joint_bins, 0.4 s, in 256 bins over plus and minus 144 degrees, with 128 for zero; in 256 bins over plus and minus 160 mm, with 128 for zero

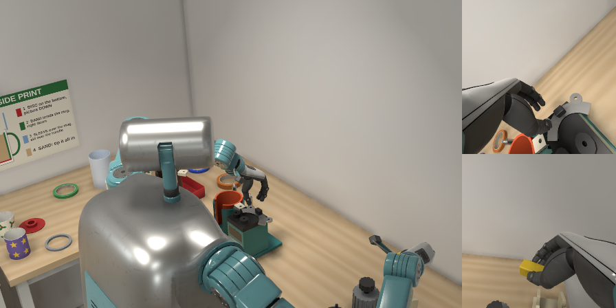R joints 25 61 -9 115 61 -52 55, 538 -301 242, 29 59 -76, 95 -25 17, 19, tips 15 28 124, 21 62 126, 4 62 125. L joints 101 61 -100 124 54 -69 70, 486 241 185, -1 0 -100, -100 2 1, 29, tips 15 -24 124, 24 -69 125, 7 -69 126. Torso joints 325. Base. Camera -453 -963 1172, 51 72 -47, 80 -60 -5

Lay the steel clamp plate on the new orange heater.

128 128 128 128 128 128 128 10 128 128 128 128 128 128 128 128 128 128 125 128 129 127 126 132 81 128 128 128 128 128 128 128 128 128 128 128 128 128
